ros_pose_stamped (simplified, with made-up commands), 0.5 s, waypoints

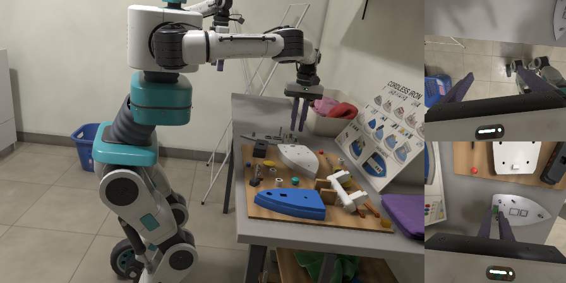R 549 -3 60, 1 0 -100, -97 24 -1, 19. L 300 356 211, 0 0 -100, 0 -100 0, 128. Base. Camera -32 -1151 451, 21 91 -36, 98 -19 10
right_pose: {position: {x: 0.5487, y: -0.0034, z: 0.0600}, orientation: {x: -0.618, y: 0.786, z: -0.003, w: 0.002}}
right_gripper: {position: 0.0187}
left_pose: {position: {x: 0.3000, y: 0.3557, z: 0.2114}, orientation: {x: 1.000, y: 0.000, z: 0.000, w: 0.000}}
left_gripper: {position: 0.1280}
base: {forward: 0.0000, left: 0.0000, turn_left: 0.000}

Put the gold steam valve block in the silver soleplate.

right_pose: {position: {x: 0.5483, y: -0.0985, z: 0.1026}, orientation: {x: -0.502, y: 0.865, z: -0.002, w: 0.001}}
left_pose: {position: {x: 0.3000, y: 0.3555, z: 0.2114}, orientation: {x: 1.000, y: 0.000, z: 0.000, w: 0.000}}
